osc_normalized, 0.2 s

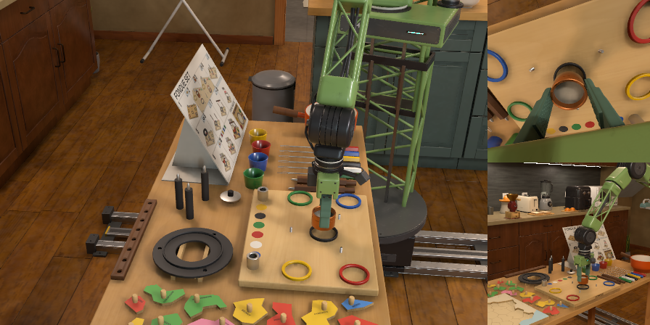R 998 138 67, -1 -1 -100, 94 35 -1, 55. Base. Camera 2158 505 885, -78 -39 -49, -45 89 0

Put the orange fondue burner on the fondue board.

[-0.002, 0.014, -0.027, 0.006, -0.005, 0.002, 0.13, 0.000, 0.000, 0.000]
